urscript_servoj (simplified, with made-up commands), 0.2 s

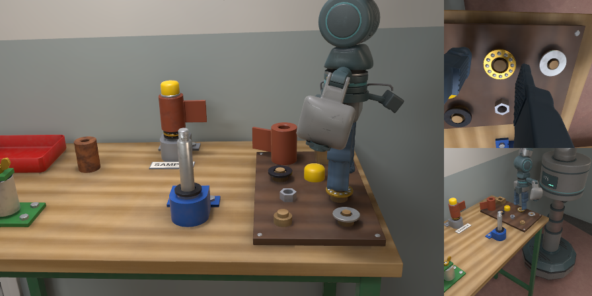R joints -12 46 115 20 18 -7, 502 123 43, 0 11 -99, 0 99 11, 56. Torso joints 330. Camera 424 831 399, 33 -86 -39, -94 -34 -5
servoj([-0.2030, 0.8112, 2.0085, 0.3464, 0.3101, -0.1232])
rq_move(96)
set_torso([0.330])

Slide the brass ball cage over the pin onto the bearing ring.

servoj([-0.2042, 0.8260, 2.0036, 0.3579, 0.3004, -0.1342])
